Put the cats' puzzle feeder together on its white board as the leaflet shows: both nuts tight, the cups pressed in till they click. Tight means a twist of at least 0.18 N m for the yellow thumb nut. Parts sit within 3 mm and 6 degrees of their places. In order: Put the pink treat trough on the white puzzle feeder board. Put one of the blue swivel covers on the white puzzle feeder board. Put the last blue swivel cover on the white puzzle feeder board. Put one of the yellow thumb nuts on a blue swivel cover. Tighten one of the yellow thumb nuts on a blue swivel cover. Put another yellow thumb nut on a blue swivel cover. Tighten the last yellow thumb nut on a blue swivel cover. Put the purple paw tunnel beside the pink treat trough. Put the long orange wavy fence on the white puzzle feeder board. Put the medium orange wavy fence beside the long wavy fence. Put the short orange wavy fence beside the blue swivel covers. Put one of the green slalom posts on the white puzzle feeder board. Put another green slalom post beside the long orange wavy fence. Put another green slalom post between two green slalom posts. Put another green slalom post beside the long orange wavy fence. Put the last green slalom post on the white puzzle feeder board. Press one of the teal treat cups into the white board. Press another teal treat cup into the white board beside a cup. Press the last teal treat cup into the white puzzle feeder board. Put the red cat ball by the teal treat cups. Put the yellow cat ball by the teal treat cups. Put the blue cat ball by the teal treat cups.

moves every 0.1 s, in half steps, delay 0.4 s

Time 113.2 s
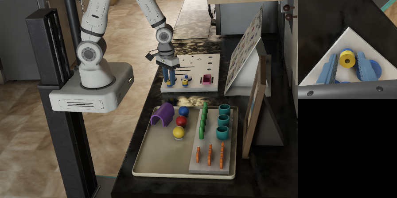C529 R498730693501600500426501567034e452590698

R500500500500390500500
R500500500500390500500
R500500500500390500500
R500500500500388500500
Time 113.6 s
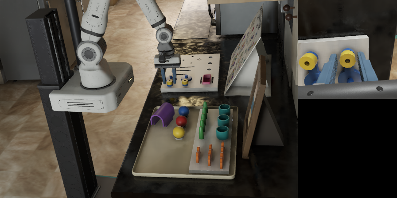C529 R498730693501600500400501505034e452590698

R500500500500388500500
R500498500500390500500
R500498500500390500500
R500500500500388500500
